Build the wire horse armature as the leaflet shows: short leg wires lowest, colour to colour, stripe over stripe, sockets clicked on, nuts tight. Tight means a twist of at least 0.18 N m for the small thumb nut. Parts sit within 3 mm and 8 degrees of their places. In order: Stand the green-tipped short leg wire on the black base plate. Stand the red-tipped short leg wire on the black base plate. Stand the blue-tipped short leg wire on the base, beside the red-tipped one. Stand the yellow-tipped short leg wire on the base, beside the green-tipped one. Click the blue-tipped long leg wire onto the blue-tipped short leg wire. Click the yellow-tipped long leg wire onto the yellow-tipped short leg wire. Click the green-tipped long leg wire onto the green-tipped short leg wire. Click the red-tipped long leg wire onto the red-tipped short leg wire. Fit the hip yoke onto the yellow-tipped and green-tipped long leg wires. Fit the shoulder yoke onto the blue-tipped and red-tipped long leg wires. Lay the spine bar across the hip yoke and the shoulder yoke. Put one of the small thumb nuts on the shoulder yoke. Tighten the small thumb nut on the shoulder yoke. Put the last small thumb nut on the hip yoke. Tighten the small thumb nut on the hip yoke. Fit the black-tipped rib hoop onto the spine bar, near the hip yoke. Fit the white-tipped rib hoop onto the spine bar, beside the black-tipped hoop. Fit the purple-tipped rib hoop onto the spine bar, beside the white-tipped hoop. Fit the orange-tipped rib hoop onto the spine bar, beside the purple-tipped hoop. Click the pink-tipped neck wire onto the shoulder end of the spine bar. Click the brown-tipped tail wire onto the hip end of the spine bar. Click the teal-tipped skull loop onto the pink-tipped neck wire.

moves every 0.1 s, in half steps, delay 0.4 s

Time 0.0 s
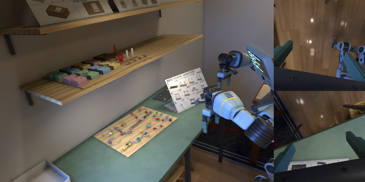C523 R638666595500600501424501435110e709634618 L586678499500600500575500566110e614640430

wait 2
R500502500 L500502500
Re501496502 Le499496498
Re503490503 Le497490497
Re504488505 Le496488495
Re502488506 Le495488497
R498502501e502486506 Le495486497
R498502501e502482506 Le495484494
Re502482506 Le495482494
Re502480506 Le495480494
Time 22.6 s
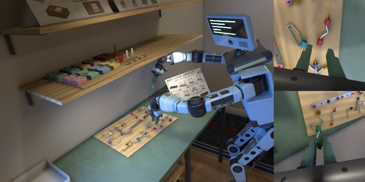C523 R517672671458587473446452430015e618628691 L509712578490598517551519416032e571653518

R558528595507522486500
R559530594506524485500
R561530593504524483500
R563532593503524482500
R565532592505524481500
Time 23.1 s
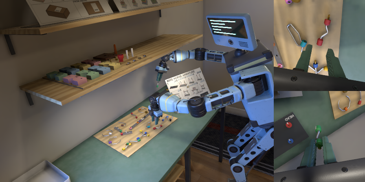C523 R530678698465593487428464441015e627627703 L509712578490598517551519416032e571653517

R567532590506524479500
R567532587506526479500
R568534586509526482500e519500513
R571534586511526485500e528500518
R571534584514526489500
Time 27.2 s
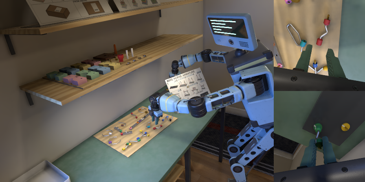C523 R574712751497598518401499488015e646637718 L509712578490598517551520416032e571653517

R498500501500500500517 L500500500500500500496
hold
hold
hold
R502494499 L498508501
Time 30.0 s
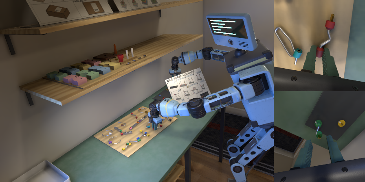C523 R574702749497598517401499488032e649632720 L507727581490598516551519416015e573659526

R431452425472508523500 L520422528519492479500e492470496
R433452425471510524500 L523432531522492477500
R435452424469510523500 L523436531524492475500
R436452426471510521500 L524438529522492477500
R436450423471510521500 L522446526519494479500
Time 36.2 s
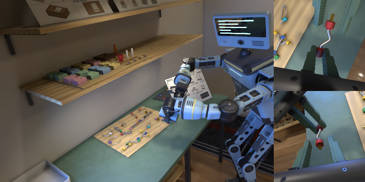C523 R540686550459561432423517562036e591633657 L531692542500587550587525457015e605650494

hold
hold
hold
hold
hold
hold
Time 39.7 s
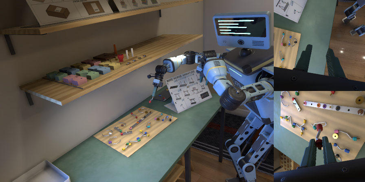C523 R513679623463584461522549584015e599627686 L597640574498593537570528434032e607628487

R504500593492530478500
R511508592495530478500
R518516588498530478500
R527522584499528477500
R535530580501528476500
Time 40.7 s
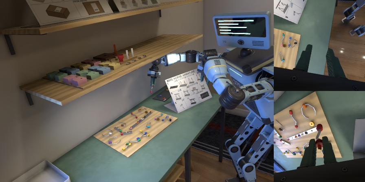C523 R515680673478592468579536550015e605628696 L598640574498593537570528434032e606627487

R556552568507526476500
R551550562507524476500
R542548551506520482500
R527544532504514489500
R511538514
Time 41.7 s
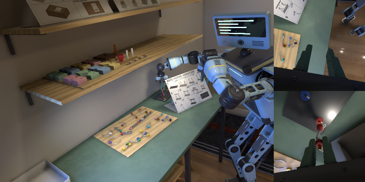C523 R539705703502599483599500513015e613635706 L598640574498593537570528434032e606627487

R500502500502496499500
R501506502500492497500
R503510500500490497500
R500512500
R500512500
R500512500
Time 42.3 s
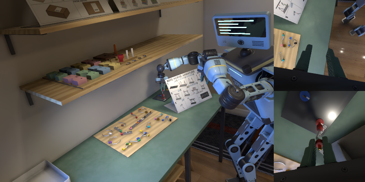C523 R539707703502599483599500514015e613636705 L598640574498593537570528434032e606627487

R500510500
R500512500
R500512500
R500512500
R500512500
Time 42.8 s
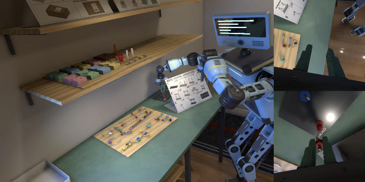C523 R539710704504599484598499518015e611637704 L598640574498593537570528434032e606627487

R500516500
R500522500
R498502501
hold
hold
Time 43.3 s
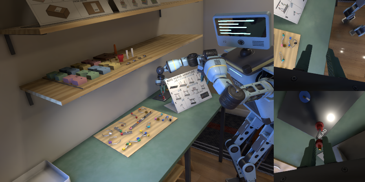C523 R539712704504599484598499518015e611639703 L598639574498593537570528434032e606627487

hold
hold
R498500501500500500517 L500500500500500500504
hold
R500500500
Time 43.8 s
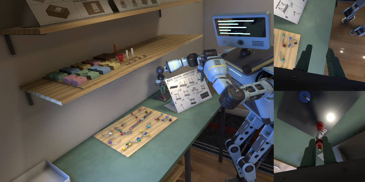C523 R539712704504598483598499518015e611639703 L598640574498593537570528434032e606627487

hold
R500490503
R499468506
R490446500501496504500
R470430483502486512500
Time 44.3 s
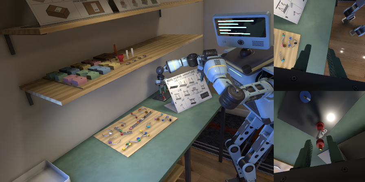C523 R538712704504598483598499518032e611639703 L598640574498593537570528434036e606627487

R451428463501478517500
R442438449502474522500
R440450446503472523500
R439452444502470524500
R441454445503470523500
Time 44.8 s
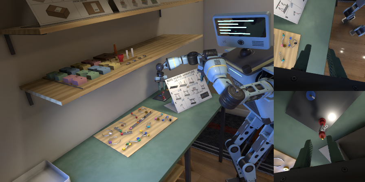C523 R536702703501599484597503523032e611634704 L598639574498593537570528434036e606627487

R445458442505470522500
R449466438507470521500
R455476436507468518500
R462484435508466516500
R469494435511466514500
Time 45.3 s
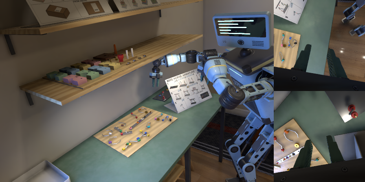C523 R520688689485598484586521547032e606629697 L598640574498593537570528434036e606627487

R475502432512468511500
R481510430513468510500
R484514430515466509500
R490518431517466504500
R492520431517466504500
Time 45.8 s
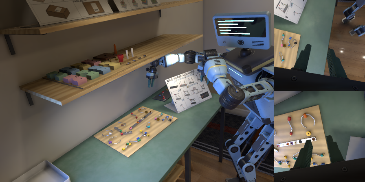C523 R509681671474595485563529572032e600627687 L598640574498593537570528434036e606627487

R494520433515466506500
R497520430515466506500
R502518431514466504500
R508516431511466504500e493496472
R512512433510464502500
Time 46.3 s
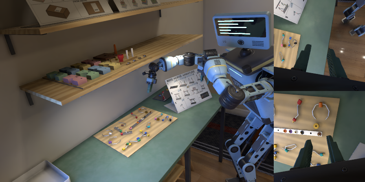C523 R505685652472596490535520591032e596628677 L598640574498593537570528434036e606627487

R518508434508464501500
R526510434504464499500
R531506441503462500500
R536506447502462499500
R540512454500462497500
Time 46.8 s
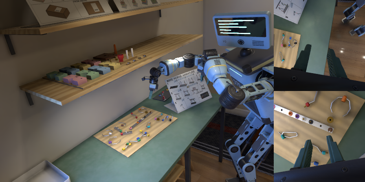C523 R507690634471595492503510599032e593628668 L598639574498593537570528434036e607627487

R544520466499464496500
R550528479497464497500
R554534497497462497500
R557540510496462495500
R561546517493464495500
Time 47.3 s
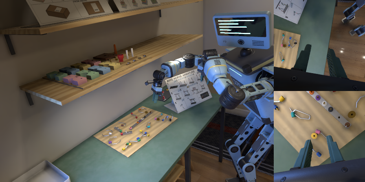C523 R515692619476596485469507595032e593629668 L598640574498593537570528434036e607627487

R559548519493466495500
R551544518496470495500
R535540510496478495500
R517536502497488497500
R505528496
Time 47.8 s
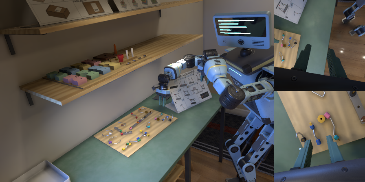C523 R530702618486596476439511578032e597634680 L598640574498593537570528434036e607627487

R499516496
hold
hold
hold
R502520493501500502504
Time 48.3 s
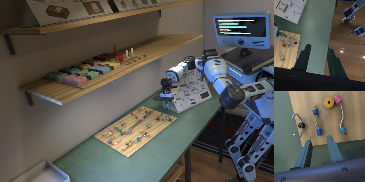C523 R538712620493596471427515566032e599639685 L598640574498593537570528434036e607627487

R503544487e494514487
R503558485
R499556486
R497546487501500502500
R498534488
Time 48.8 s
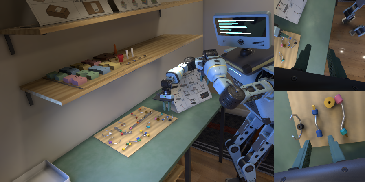C523 R538715619493596472427514567036e599640684 L598640574498593537570528434036e607627487

R499516496
R500506500
hold
hold
R500504500500500500464
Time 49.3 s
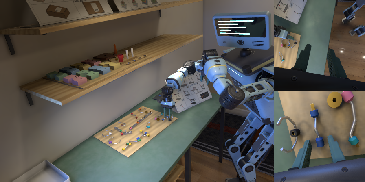C523 R538727616492596472427513567036e597647679 L598639574498593537570528434036e606627487

hold
hold
hold
hold
hold
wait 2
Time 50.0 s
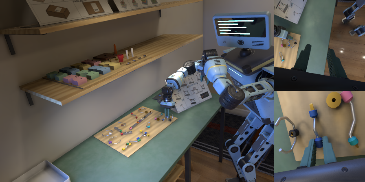C523 R538727616492596473427513567015e597647678 L598640574498593537570528434036e606627487

R502476499
R504448499498498501500
R518422503496494508500
R538410508496490517500
R550408511493488524500
R557412510492486525500e546450578
R566420511490482526500e554458578
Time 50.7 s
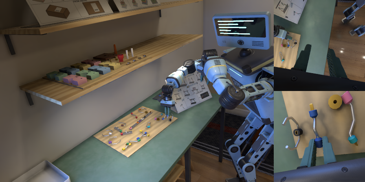C523 R538722615491596472426513566015e598644680 L598640574498593537570528434036e606627487

R573426513490478526500
R581444519489476522500
R584458524487472519500
R588482528486468514500
R588496528485466510500
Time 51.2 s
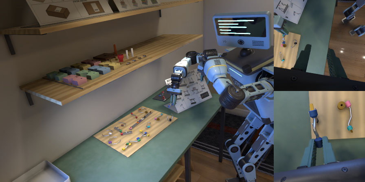C523 R552699618475590464417500556015e608631700 L598639574498593537570528434036e606627487

R583496525482466507500
R576490520481466505500
R564476512480468504500
R552466501479468499500
R539462475476470496500e514498507
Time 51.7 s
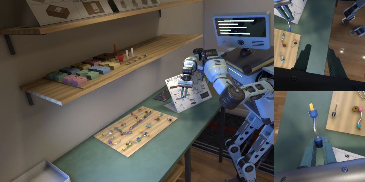C523 R574689625473580447406490534015e629632720 L598640574498593537570528434036e606627487

R531464449472474494500e484500493
R521466425470480491500e460506483
R518470412468482490500e444516473 L498504501
R515472402465484490500e436522467 L499512506
R514474400465486490500e434532458 L500524510
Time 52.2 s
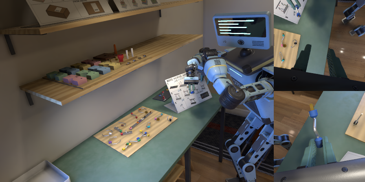C523 R591683626490568427401493507015e643634727 L598639574498593537570528434036e606627487

R510476411471488490500 L500534513
R508482428478492492500 L499536514
R506488448483494496500 L499528511
R505490465487496497500 L501518507
R503494482493498498500 L501510504
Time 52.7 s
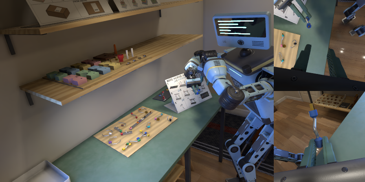C523 R596675605507546412400501492015e629638719 L598641575498593537570528434036e606629488

hold
hold
hold
hold
hold
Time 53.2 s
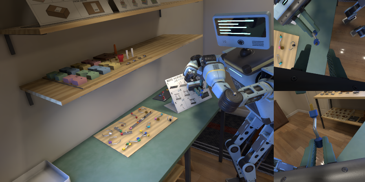C523 R598671590516530406401504485015e621645712 L598649578498593537570528434036e606632489

B500500497
B500500492
B500500485
B500500479
B500500473
B500500467
B500500461
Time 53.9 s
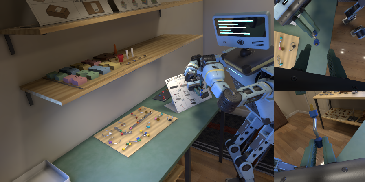C523 R598671591514530406401504487015e622645713 L598649579499593537569528433036e605632490

B500501456
B500501451
R500500500 B500500445
B500500440
B500500437
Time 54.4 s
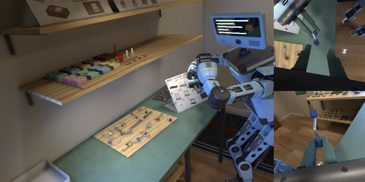C523 R599671602503530405400504499015e636645720 L597649591503593537560528425036e594632500

B500501433
B500501428
B500501425
B500500423
B500500420
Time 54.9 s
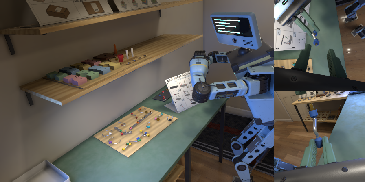C523 R605671622482530406402504520015e665645728 L600649611511593535543528414036e578632522

B500500418
B500501416
B500501415
B500501414
B500500413
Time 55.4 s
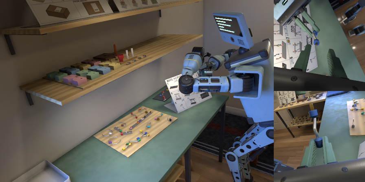C523 R618671645456530415412504547015e705645730 L611649636521593531516528405036e564632556

B500500414
B500500415
B500501415
B500501416
B500501418
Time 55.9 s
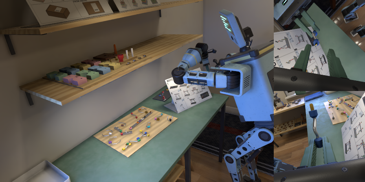C523 R638671663434530432429504571015e750645718 L628649656529593523488528405036e561632597

B500500421
B500500424
B500500427
B500501430
B499501434
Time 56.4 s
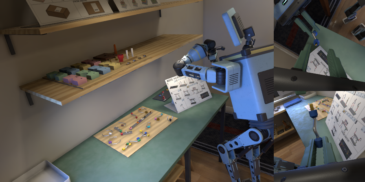C523 R667671677414530458457504590015e787645693 L655649674535593512457528414036e571632637

B499500439
B500500443
B500500448
B500501453
B500501458
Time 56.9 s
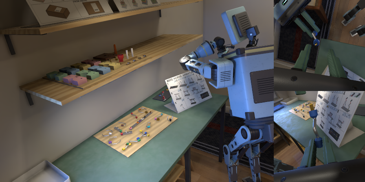C523 R691671680406530482482504598015e812645663 L679649680537593503436528428036e588632667

B500500464
B500500470
B500500476
B500500482
B500500488
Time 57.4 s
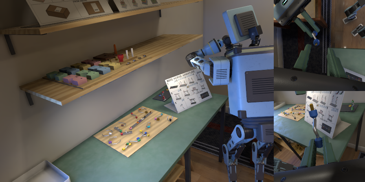C523 R707671678405530499500504600015e824645639 L696649680537593496424528441036e605632685

B500500494
hold
hold
L511514501501498504500
L523530502499494508500
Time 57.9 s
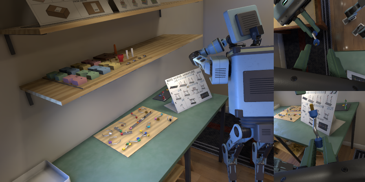C523 R714671677405530506507504600015e828645628 L703649680537593494420528447036e614632692

L527540501499494508500
L523542499499496506500
L517536499
L509526498
L504512499
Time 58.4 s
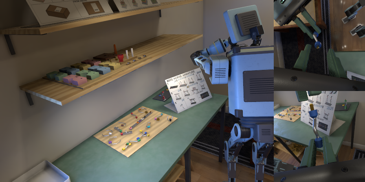C523 R714671677405530506508504600015e828645627 L706653680533594494420524445036e617633693

hold
hold
hold
L500500500500500500464
hold
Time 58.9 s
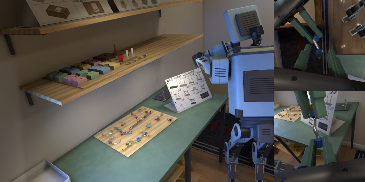C523 R714671677405530506508504600015e828645627 L709660680532595495421523444036e621636693

hold
hold
hold
hold
hold
hold
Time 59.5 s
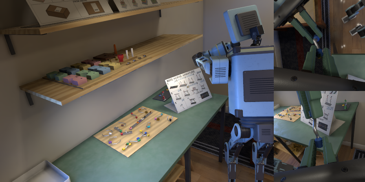C523 R714671677405530506508504600015e828645627 L709660680531595495421523444015e621636693

R500500500500500500517
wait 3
R507498499
R522494498
R533490496 L492506509
R539488497 L479514528503498503500
R534488498 L461526550504494505500
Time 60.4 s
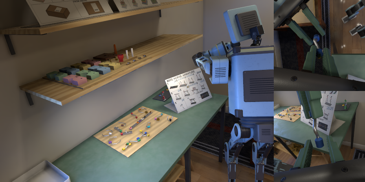C523 R714671677405530506508504600032e828645627 L709660680532595495421523444015e621636693

R526490500 L446534570505492506500
R513494500 L437538581504492507500
R506498501 L434538580504492507500
L430534578504492507500
R500500500 L423530574501492507500e445502480
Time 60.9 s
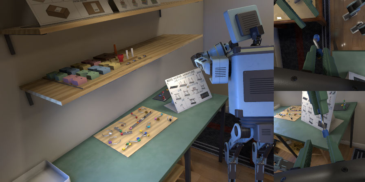C523 R722669676405530506508504600032e832644621 L705663685530595496421523443015e616638692

L417524569498492510500
L413518564495492509500
L409516559495490509500
L405512555492490509500
L403508552490492510500
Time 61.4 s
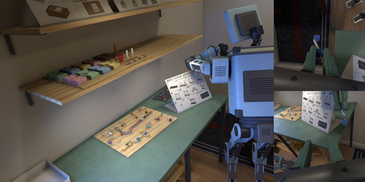C523 R724668676405530506508504600032e832644619 L686672706524597500424519437015e601642688

L403506549489492509500
L402506547490490510500e472488484
L401508543490490510500e474486485
L397510538492488512500
L395514532493484511500
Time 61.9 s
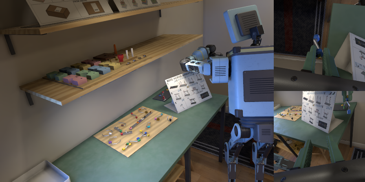C523 R724668676405530506508504600032e832644619 L661676722516599495428508431015e590641683

L394518525495482512500
L393518518496480514500
L391520509497476515500
L389522501497474515500
L392524495500474513500e460494468
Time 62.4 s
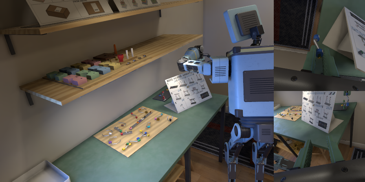C523 R724668676405530506508504600032e832644619 L633679732508599487437495423015e584639679

L393524490502474512500
L395522486504474507500
L395522486504476505500
L394524484505476503500
L395522483507476502500
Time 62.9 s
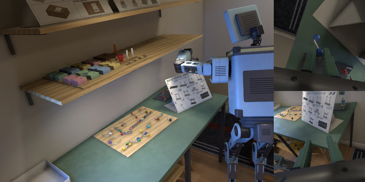C523 R724668676405530506508504600032e832644619 L607684734499599485454486412015e575639672

L397522481508476501500
L398522480508476501500
L398522480507478499500
L397520479507478499500
L395520480508476501500
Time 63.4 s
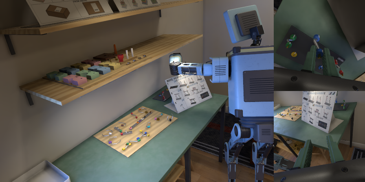C523 R724668676405530506508504600032e832644619 L575691730498599488478488403015e564639660

L395522480510476500500
L407524481507478499500
L422526484506482501500
L451530491506490501500e497500500
L479532497503496500500
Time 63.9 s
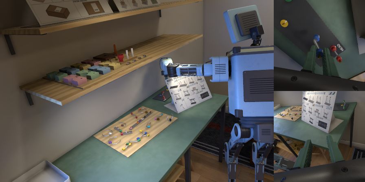C523 R724668676405530506508504600032e832644619 L547696724500600495500495400015e558639650

L497524500
hold
L500504500
hold
hold
